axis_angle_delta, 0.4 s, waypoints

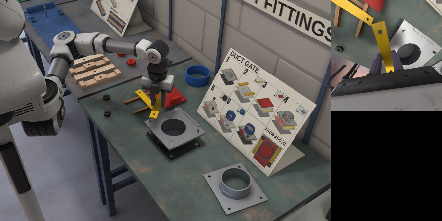R 665 8 133, 1 1 -100, 69 -72 0, 27. Base. Camera 88 -928 1030, 42 64 -65, 84 -54 1

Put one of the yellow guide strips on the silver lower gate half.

position: 0.9 -11.2 0.4; rotation: 0.01 0.00 -1.00 31.2; gripper: 1.8
